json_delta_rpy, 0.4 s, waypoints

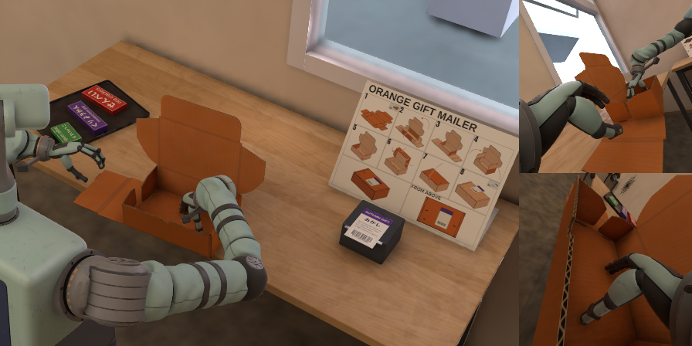R 557 -29 13, 1 2 -100, 46 89 2, 81, tips 12 -10 103, 18 88 105, 3 89 105. L 493 235 87, 15 -72 -68, -57 50 -65, 44, tips 12 -11 104, 18 -68 105, 3 -68 105. Base. Camera -512 -821 1323, 66 38 -65, 54 -84 6

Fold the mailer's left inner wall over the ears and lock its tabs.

{"right": {"position": {"x": -1.0, "y": -0.6, "z": -10.7}, "rotation": {"roll": -0.3, "pitch": 0.2, "yaw": 0.0}, "thumb": {"thumb_x": 0.0, "thumb_y": 0.4, "thumb_z": 0.0}, "index": {"index_x": 0.0, "index_y": 1.7, "index_z": -0.2}, "middle": {"middle_x": -0.1, "middle_y": 0.7, "middle_z": 0.4}}, "left": {"position": {"x": -7.7, "y": 18.0, "z": -11.2}, "rotation": {"roll": 10.8, "pitch": -11.8, "yaw": -4.3}, "grip": 0.54, "thumb": {"thumb_x": 0.3, "thumb_y": 0.2, "thumb_z": -0.1}, "index": {"index_x": 0.0, "index_y": -0.1, "index_z": 0.0}, "middle": {"middle_x": 0.0, "middle_y": 0.6, "middle_z": 0.2}}}
